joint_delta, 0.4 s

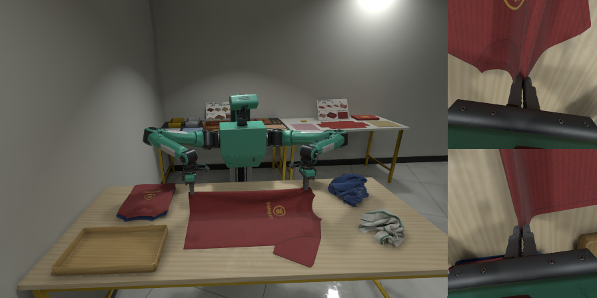R joints 120 57 -118 109 -75 83 -43, 546 -321 129, 0 0 -100, 100 0 0, 5. L joints 104 58 -97 109 98 -92 -38, 546 301 129, 0 0 -100, -100 -1 0, 4. Torso joints 508. Base. Camera 1690 -150 797, -94 1 -35, 2 100 -3

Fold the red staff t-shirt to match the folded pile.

R507452532398535542450495 L523447526396523453455501
